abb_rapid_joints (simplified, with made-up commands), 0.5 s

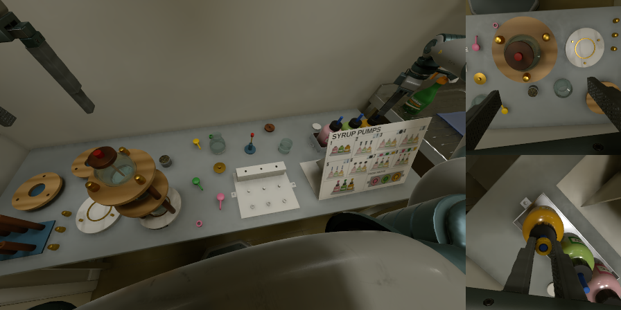R joints 93 72 -104 43 -81 83 118, 515 -828 994, 0 0 -100, -55 84 0, 23. L joints 131 51 -100 118 -57 98 -113, 454 257 1281, 0 0 -100, 0 100 0, 128. Torso joints 776. Base. Head -15 55. Camera 124 -20 1490, 55 -15 -82, -26 -97 0
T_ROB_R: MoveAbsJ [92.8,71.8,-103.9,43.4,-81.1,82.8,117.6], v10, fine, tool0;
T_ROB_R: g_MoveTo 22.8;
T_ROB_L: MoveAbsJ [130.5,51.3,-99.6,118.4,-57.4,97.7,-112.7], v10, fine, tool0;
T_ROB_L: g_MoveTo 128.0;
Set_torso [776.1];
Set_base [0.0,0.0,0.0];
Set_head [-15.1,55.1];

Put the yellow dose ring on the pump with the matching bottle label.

T_ROB_R: MoveAbsJ [88.6,71.1,-103.7,42.2,-79.0,79.5,116.8], v60, fine, tool0;
T_ROB_R: g_MoveTo 18.2;
